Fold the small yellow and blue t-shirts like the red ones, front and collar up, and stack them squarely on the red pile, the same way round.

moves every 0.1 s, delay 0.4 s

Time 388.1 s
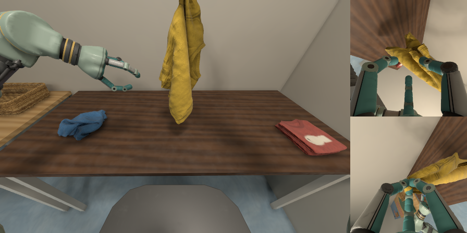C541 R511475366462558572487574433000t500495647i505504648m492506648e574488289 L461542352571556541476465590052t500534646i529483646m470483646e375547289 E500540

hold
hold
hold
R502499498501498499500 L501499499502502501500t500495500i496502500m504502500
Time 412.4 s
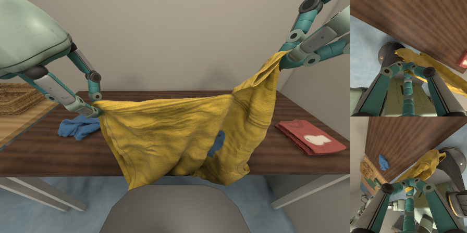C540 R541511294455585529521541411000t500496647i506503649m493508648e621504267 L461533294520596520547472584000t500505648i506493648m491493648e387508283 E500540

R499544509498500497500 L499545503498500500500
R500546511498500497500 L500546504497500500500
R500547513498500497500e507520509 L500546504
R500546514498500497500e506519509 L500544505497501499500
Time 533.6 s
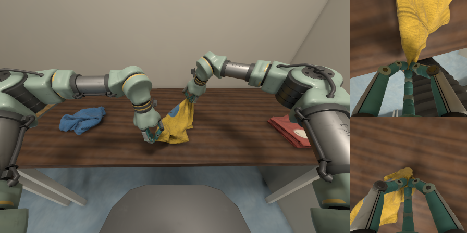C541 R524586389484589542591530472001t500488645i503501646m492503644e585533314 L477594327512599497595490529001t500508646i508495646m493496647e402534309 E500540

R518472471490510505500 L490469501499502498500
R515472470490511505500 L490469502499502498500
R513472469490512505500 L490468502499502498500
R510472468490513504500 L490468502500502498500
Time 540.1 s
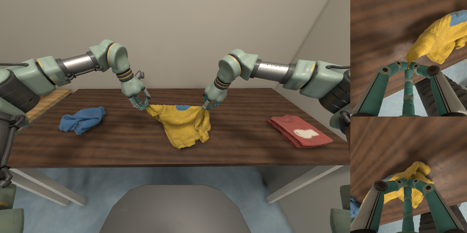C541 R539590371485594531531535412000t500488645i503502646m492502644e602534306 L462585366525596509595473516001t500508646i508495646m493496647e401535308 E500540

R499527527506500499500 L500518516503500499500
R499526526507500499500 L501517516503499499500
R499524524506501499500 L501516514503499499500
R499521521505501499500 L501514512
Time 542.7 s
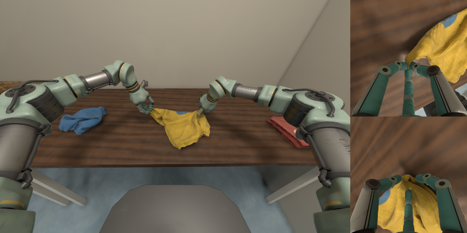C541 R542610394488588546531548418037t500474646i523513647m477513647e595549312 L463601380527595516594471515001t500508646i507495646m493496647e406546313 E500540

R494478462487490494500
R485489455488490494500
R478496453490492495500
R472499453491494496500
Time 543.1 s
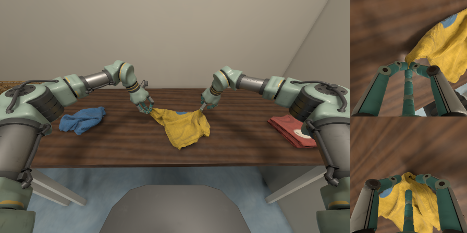C541 R544600391488591539537541417037t500474646i523513647m477513647e595541311 L463601380527595516594470515001t500509646i507495646m493496647e405546313 E500540

R469501454492495496500
R468501455493495496500
R468502455493494496500
R468502455492494496500
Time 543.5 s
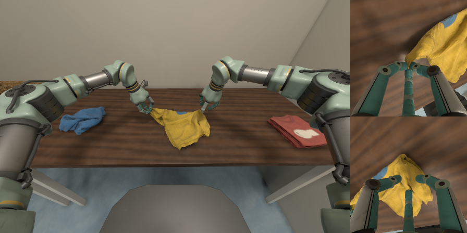C541 R539596376491596526548527417037t500474646i523513647m477513647e594535311 L463601380527595516594470515001t500509646i507495646m493496647e406546313 E500540

R467503456492494496500
R467506457492494496500
R467510458493494497500
R468518461493495498500e475506510
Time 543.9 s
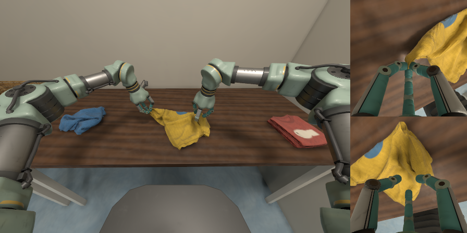C541 R528597360494598517555517418037t500474646i523513647m477513647e590532312 L463601380527595516594470515001t500509646i507495646m493496647e406546313 E500540

R471526465494496498500
R477530472495496498500
R482531479496497499500 L501498499
R488526487497497499500
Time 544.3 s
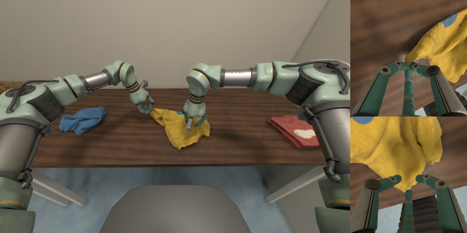C541 R517600345498600508561508421037t500474646i523513647m477513647e582532315 L463601380527595516594470515001t500509646i507495646m493496647e406546313 E500540

R493520493
R496510496499499500500
R499504498
hold
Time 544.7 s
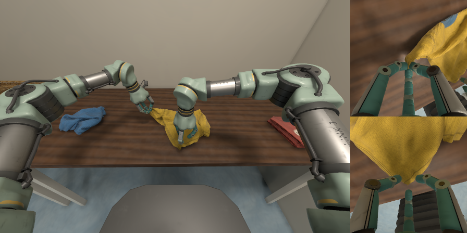C541 R509610336499600502564502424037t500474646i522513647m477513647e575537318 L463601380527595516594470515001t500509646i507495646m493496647e406546313 E500540

hold
hold
hold
hold
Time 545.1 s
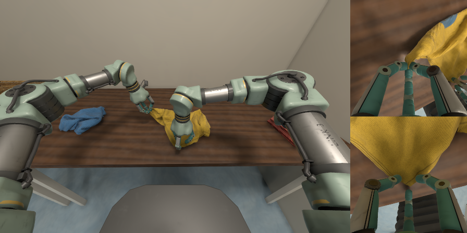C541 R507614335500600500565500424037t500474646i523513647m477513647e574539319 L463600380527595516594470515001t500509646i507495646m493496647e406546313 E500540

hold
hold
hold
R501499499
hold
hold
hold
hold
hold
R501498499
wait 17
R501503498
R501508496
R501511495
R501512495
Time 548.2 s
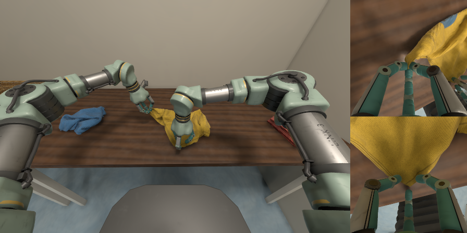C541 R507614335500600500565500424037t500474646i522513647m477513647e574539319 L463601380527595516594470515001t500508646i507495646m493496647e406546313 E500540

R501511495
R501511494
R501507496
hold
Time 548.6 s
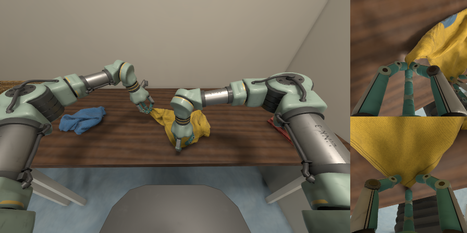C541 R507618334500600500566500424037t500474646i523513647m477513647e574541319 L463601380527595516594470515001t500508646i507495646m493496647e406546313 E500540

hold
hold
Rt500504500i496498500m504497500
hold
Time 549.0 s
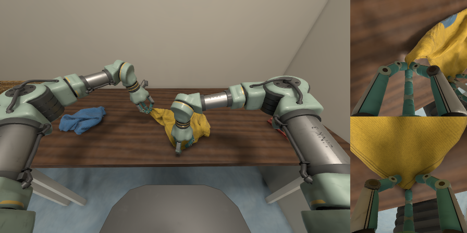C541 R508620333500600501565501424036t500474646i522513646m477513647e574543320 L463600380527595516594470515001t500508646i507495646m493496647e406546313 E500540

Rt500504501m505497500
Rt500504501i496498501m505497500
Rt500504501m505497500
R501502499t500505500i496498500m505497500
Rt500506500i495497500m505497500
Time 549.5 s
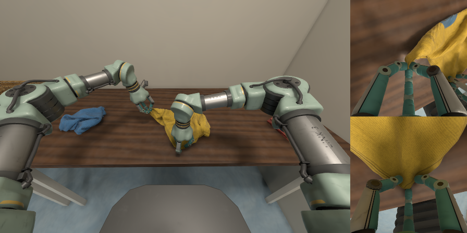C541 R507620333500600501566501424028t500478646i519511646m481511647e574543320 L463601380527595516594470515001t500508646i507495646m493496647e406546313 E500540

Rt500506500m505497500
Rt500505500i496497500m505497500
Rt500506500i496497500m505497500
Rt500506500i496497500m506497499
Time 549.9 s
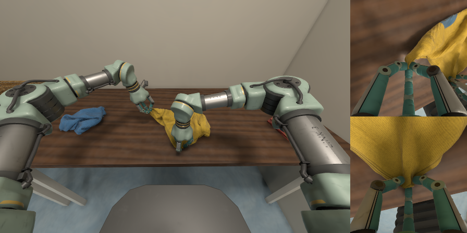C541 R507620334499600501565501424017t500483647i515509647m487508647e574543320 L463601380527595516594470515001t500508646i507495646m493496647e406546313 E500540

Rt500501500i495497500m506496499
Ri499499499m507496498
Rm508496498
Rt500503499i496499499m505498498
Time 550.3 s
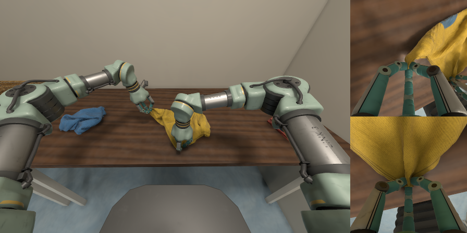C541 R507620334499600501565501424007t500489647i511506647m491505648e574543320 L463600380527595516594470515001t500509646i507495646m493496647e406546313 E500540

Rt500515492i480490488m520489486
Rt500526483i468482474m532482471
Rt500532476i462479463m539478459
Ri462479464
Rt500531477m538478460
hold
R501502500
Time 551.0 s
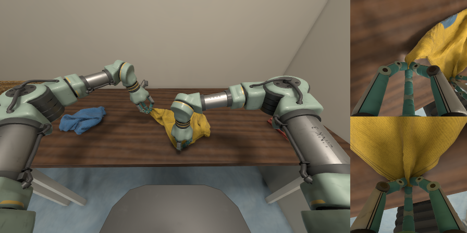C541 R507620334500600500565501424003t500490646i510505646m494504648e574543320 L463600380527595516594470515001t500509646i507495646m493496647e406546313 E500540

hold
R502502500
R502502501
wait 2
R501502501
hold
R501502501
R502502501
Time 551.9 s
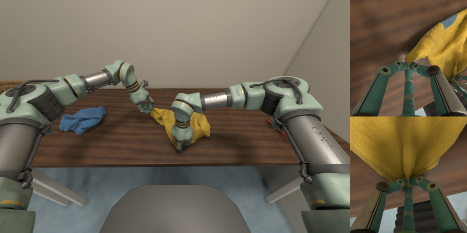C541 R508620334500600500565500424003t500490646i510505646m494504648e574543320 L463600380527595516594470515001t500509646i507495646m493496647e406546313 E500540

hold
R502502501
R501502501
hold
hold
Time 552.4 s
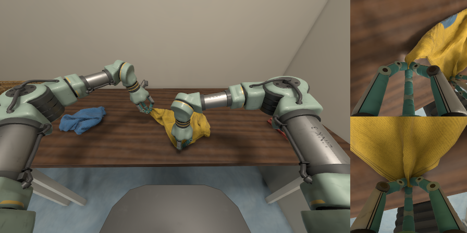C541 R508620335500600500566500424003t500490646i510505646m494504648e574543320 L463600380527595516594470515001t500509646i507495646m493496647e406546313 E500540

R502501500 L500498499
R504498502501497500500 L500494498
R507494503501493501500 L501488496501499502500
R511484505502489502500 L501479492502499503500
R515474505503486503500 L502469488502499505500
R519464504503483503500 L501460483502498505500
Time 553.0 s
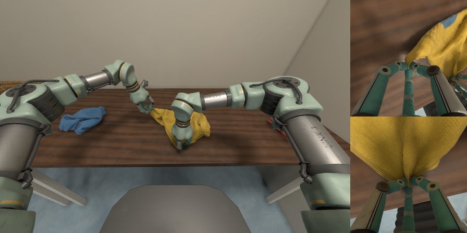C541 R508620335500600500566501425003t500490646i510505646m494504648e575543320 L463600380527595516594470515001t500509646i507495646m493496647e406546313 E500540

R521459502504482503500 L501455481502498505500
R521456501504483503500 L500453479502498505500
R521456500504483502500 L501453479502499504500
R521455499504483502500 L501453479
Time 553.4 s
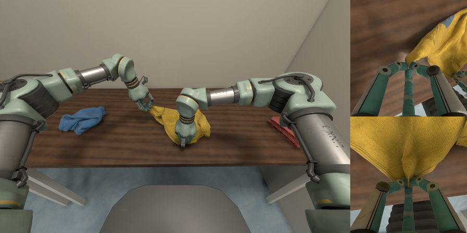C541 R512613337497600503577504436003t500490646i509505646m494503648e580538317 L463591377523596518595474516001t500509646i507495646m493496647e405539311 E500540

R522454498505482501500i464479465 L501454478501499501500
R522453497505483501500 L500454477
R522453497506484501500 L500454476501499500500
R521453496505485501500 L500454476501499500500
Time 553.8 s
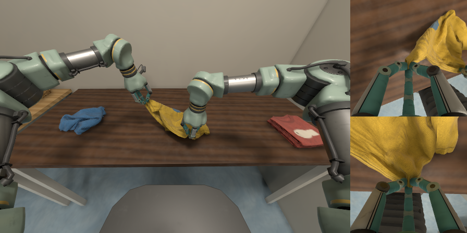C541 R519598338493600507588510454003t500490646i509505646m493503648e590529311 L463576370518596521596479517001t500509646i507495646m493496647e404528308 E500540

R521453496505486501500 L500454476501499500500
R519452496505486501500 L500454476
R518452496505486501500 L500454475501499500500
R516452495505485501500 L500455475
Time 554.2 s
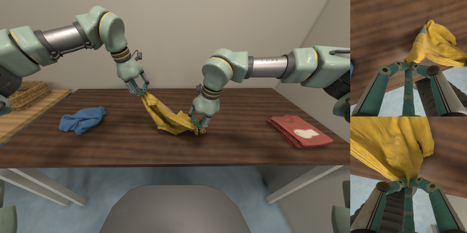C541 R527583337489599511595513473003t500490646i509506646m494503648e598521303 L463560363517596522596479518001t500509646i507495646m493496647e402519303 E500540

R514453495505486501500 L500455474501499499500
R511454494505487501500 L500455474
R508454494505488500500 L499454474500499499500
R507454493505490500500 L499454474
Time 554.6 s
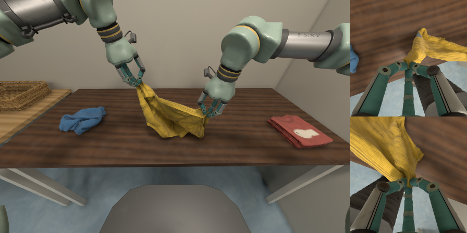C541 R533566336486598515598516490002t500490646i508506646m494503648e604514295 L463545355517596523596478518001t500508646i507495646m493496647e402510297 E500540

R505454492504491499500 L500455474501499499500
R505455490504492499500 L500455474
R504455489504493499500 L500455474
R503455488504493499500 L500454474501500499500
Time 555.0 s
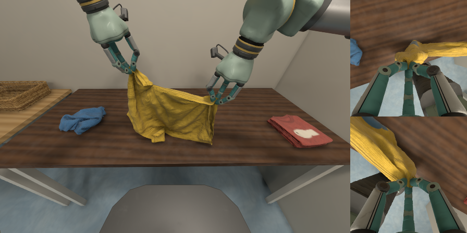C541 R536551335483597518598517506002t500490646i508506646m493503648e606508289 L462529346518595524595477519001t500508646i507495646m493496647e402502291 E500540

R503456487504493500500 L500455474
R503457485505492499500 L500456472501500499500
R503459483505492499500 L500459469501500499500
R502465478505492499500 L500464464
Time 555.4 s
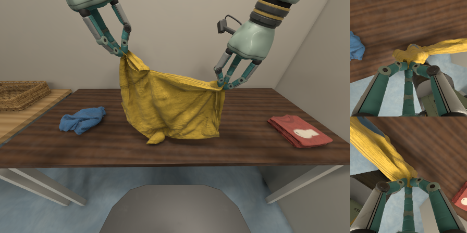C541 R538535332482596521598515515002t500490646i508506646m493503648e605501284 L462514338519595525595476519001t500508646i507495646m493496647e405493284 E500540

R501472473504492499500 L500472459501499499500
R501480465 L500480454499500499500
R500487460500497500500e508493481 L500487452
R500492459 L499492456498500499500
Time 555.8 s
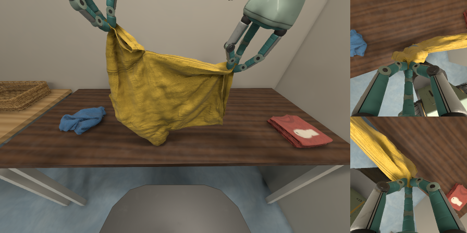C541 R539521326480595525596513525002t500490646i508506646m493503648e604495278 L462500328520594526595475519001t500508646i507495646m493496647e407486276 E500540

R500495462498500500500 L499495463498500500500
R500497470 L500497474
R500498478 L500498483
R500499487 L500499491499500500500
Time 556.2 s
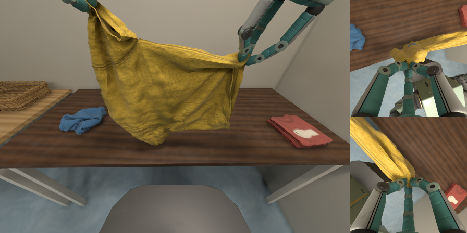C540 R539517316479594526595513530002t500490646i508506646m493503648e606493273 L463495314521594526595474519001t500508646i507495646m493496647e406483270 E500540

hold
R500499497499499500500
hold
hold
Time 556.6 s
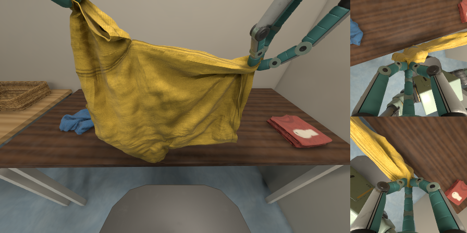C540 R539516306480595524595513529002t500490646i508506646m493503648e609492268 L462494306521595524595474520001t500508646i507495646m493496647e403483266 E500540

hold
hold
hold
hold
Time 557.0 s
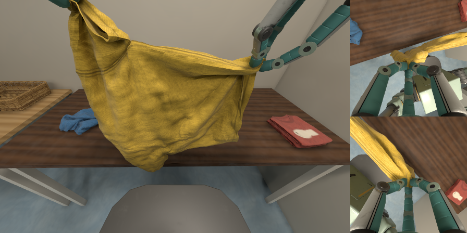C540 R539516305479595523594513530002t500490646i508506646m493503648e609492268 L462494305521595523595474520001t500508646i507495646m493496647e403483265 E500540

R499499499501500500500
hold
hold
hold
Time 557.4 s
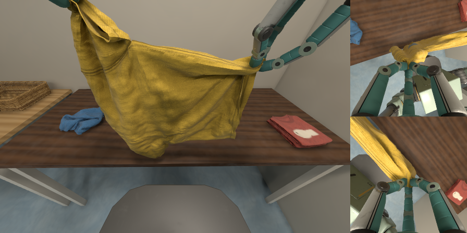C540 R539516305479595523594513530002t500490646i508506646m493503648e609492268 L462494305521595523595474520001t500508646i507495646m493496647e403483265 E500540

hold
hold
hold
hold
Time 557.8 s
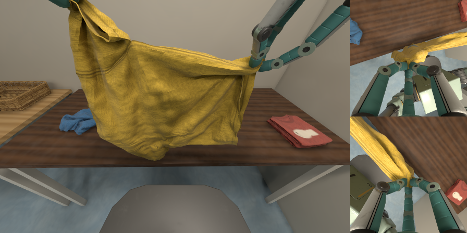C540 R539516306479595524594513530002t500490646i508506646m493503648e609492268 L462494305521595523595474520001t500508646i507495646m493496647e403483265 E500540

hold
hold
hold
hold
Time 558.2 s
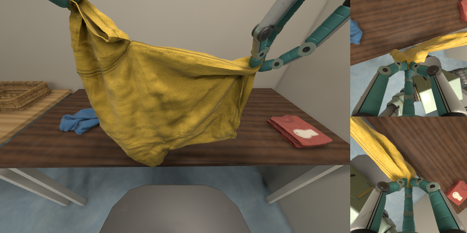C540 R539516306479595524594513530002t500490646i508506646m493503648e609492268 L462494305521595523595474520001t500508646i507495646m493496647e403483265 E500540

hold
hold
hold
hold
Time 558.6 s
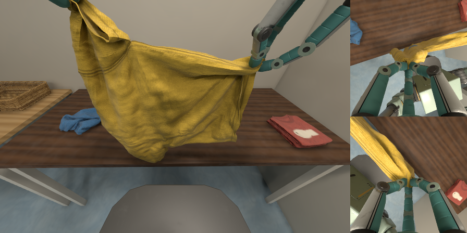C540 R539516306479595524594513530002t500490646i508506646m493503648e609492268 L462494305521595523595474520001t500508646i507495646m493496647e403483265 E500540

hold
hold
hold
hold
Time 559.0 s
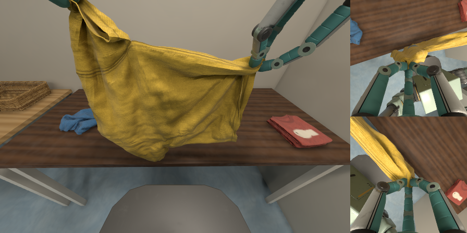C540 R539516306479595524594513530002t500490646i508506646m493503648e609492268 L462494305521595523595474520001t500508646i507495646m493496647e403483265 E500540

hold
hold
hold
hold
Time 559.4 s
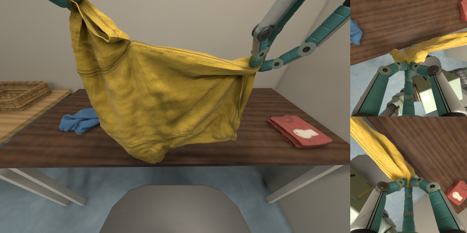C540 R539516306479595524594513530002t500490646i508506646m493503648e609492268 L462494305521595523595474520001t500508646i507495646m493496647e403483265 E500540

hold
hold
hold
hold
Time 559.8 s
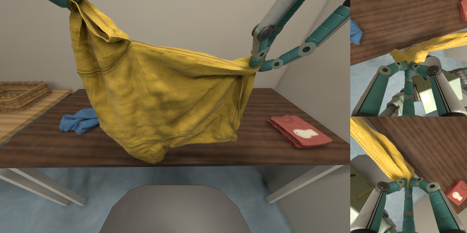C540 R539516306479595524594513530002t500490646i508506646m493503648e609492268 L462494305521595523595474520001t500508646i507495646m493496647e403483265 E500540

hold
hold
hold
hold
R498502494499500500500 L498502494
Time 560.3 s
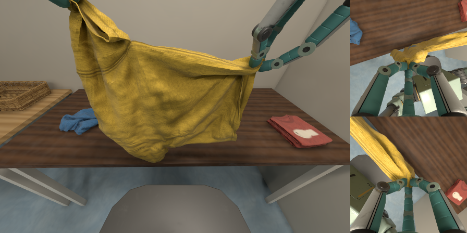C540 R539516306479595524594513530002t500490646i508506646m493503648e609492268 L462494305521595523595474520001t500509646i507495646m493496647e403483265 E500540

R496507490498500500500 L496507490499500500500
R494516488498500500500 L494516488498500500500
R493524489498500500500 L492524489497500500500
R494532492497500500500 L493532492497500500500
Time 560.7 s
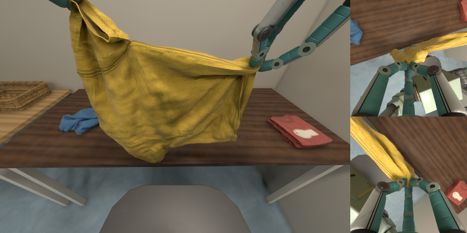C540 R539516305479595524594513530002t500490646i508506646m493503648e609492268 L462495305521595523595475520001t500509646i507495646m493496647e402483265 E500540

R495536495496500500500 L494537495496500500500
R496539497 L496539497
R497540498497500500500 L497540498497500499500
R497540498e507516511 L498540498
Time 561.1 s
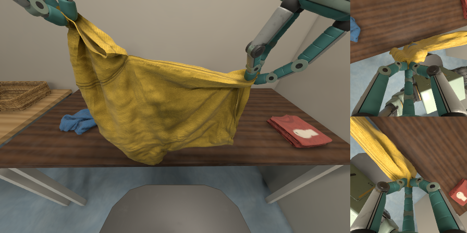C540 R537524302479596521595514530002t500490646i508506646m493503648e610495270 L460502302520596521595475521001t500509646i507495646m493496647e397487267 E500540

R498539498498500501500 L498540498498500500500
R498540498498500500500 L498539498498500500500
R498540498498500500500 L498539498498500500500
R499540499498500500500 L498540498498500500500
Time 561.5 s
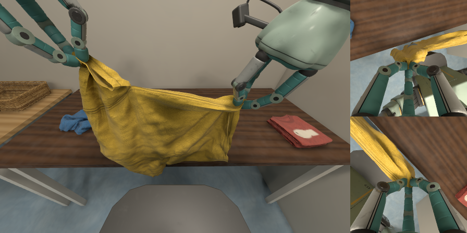C540 R535538301480596518595515529002t500490646i508506646m493503648e613501275 L459516301521596518594475522001t500509646i507495646m493496647e390495271 E500540

R499540499 L498540498498500500500
R499540499498500500500 L499540499498500500500
R499540498e503517513 L499539499498500500500
R499539499498499500500e502517513 L499539499498500500500
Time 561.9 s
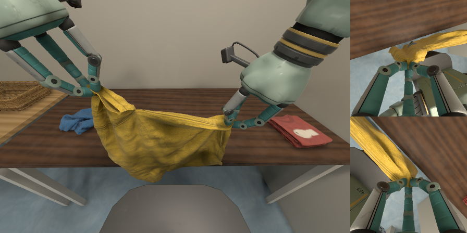C540 R535552301480597515595516528002t500490646i508506646m493503648e615506279 L458530301521597516595476522001t500509646i507495646m493496647e385503275 E500540

R499539499498499500500e502518513 L499539499498500500500
R499540499498500500500e501519514 L499539499498500500500
R499540500498500500500 L499539499498500500500
R499540500498500500500 L499538500498500500500e494519507
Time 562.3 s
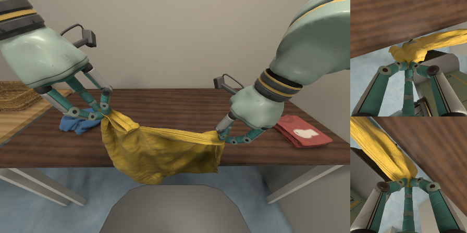C540 R534566301480597513595516528002t500490646i508506646m493503648e616512283 L458545301521597513595477523001t500508646i507495646m493496647e382511278 E500540

R500540500498500500500 L500538500497500500500e494519508
R500539500498500500500 L500539501e495519508
R500537502498500501500 L500539502497500500500
R500534505 L500537507499500500500
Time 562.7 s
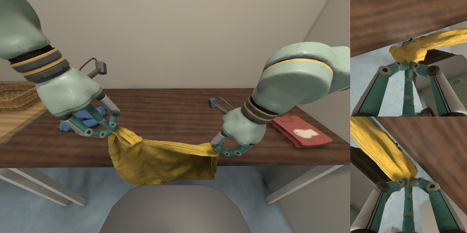C540 R534580301480597510595517528002t500490646i508506646m493503648e616519288 L458558301521597511595477523001t500509646i507495646m493496647e379518281 E500540

R501529508500500500500 L500533513
R501522513502500500500 L501527522502500500500
R502516517503500500500 L501520530503500500500
R502511520503500500500 L502515535503500500500
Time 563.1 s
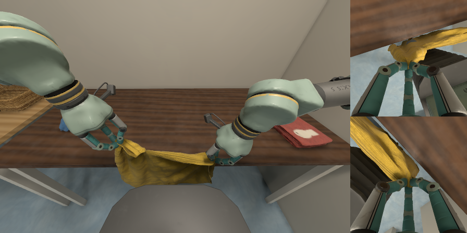C540 R534594302479597508594518527002t500490646i508506646m493503648e616527293 L458572302521598508595478524001t500508646i507495646m493496647e378524284 E500540

R503509522503500500500 L502512538503500500500
R502507523 L502511538503500500500
R502506523503500500500 L502510539503500500500
R502505523503500500500 L502510538503500500500
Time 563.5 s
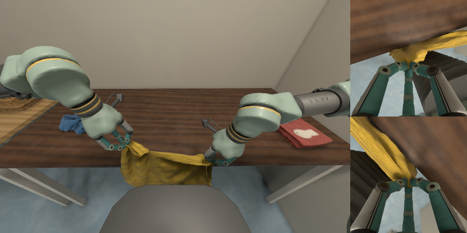C540 R534601308479597510594517528002t500490646i508506646m493503648e615531295 L458581312521597510594477524001t500508646i507495646m493496647e378529288 E500540

R503505524504500500500 L503511538504500500500
R503504525505500499500 L503511537505500501500
R503504526506500499500e496500504 L503512537506500501500e512504513
R503503526506500499500 L503512537507499501500
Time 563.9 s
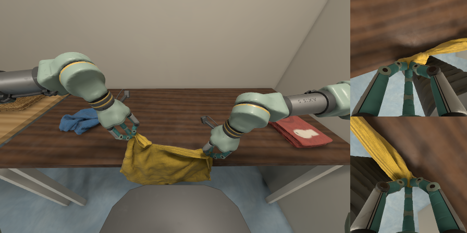C541 R535604316479597513595517528002t500490646i508506646m493503648e615534296 L459585325521597512595477523001t500508646i507495646m493496647e381532292 E500540

R504503528507500499500 L503512537507499501500
R504502528507500499500 L503512537507500501500
R504503529507500499500 L504511537507500501500
R504502530506501499500 L504511537506500501500
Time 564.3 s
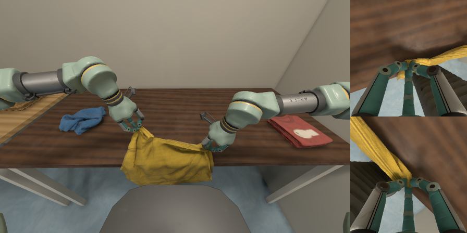C541 R536606324480596517595514529002t500490646i508506646m493503648e615534297 L460589337520596517595476522001t500508646i507495646m493496647e384534295 E500540

R503502531506501499500 L504510537506499501500
R503502531507500499500 L504509538507500501500
R504502531507500499500 L504509538507500501500
R504501532508500499500t500531478 L504508538508500501500
